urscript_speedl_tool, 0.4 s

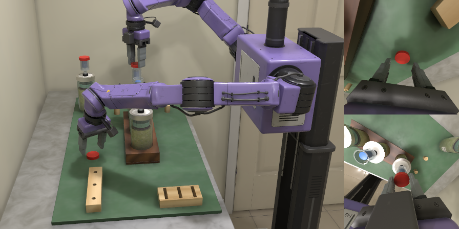R -125 464 1522, 0 100 0, -74 0 68, 41. L -263 685 1282, -18 95 25, -80 1 -60, 58. Base. Camera 735, 0 40 92, 100 -1 0

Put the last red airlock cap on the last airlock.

speedl(in_tool([0.000, 0.000, 0.030, 0.00, 0.00, 0.00]), a=5) # right
rq_move(158) # right
speedl(in_tool([0.011, 0.000, 0.033, 0.00, 0.00, 0.00]), a=5) # left
rq_move(98) # left
set_base([0.000, 0.000, 0.000])
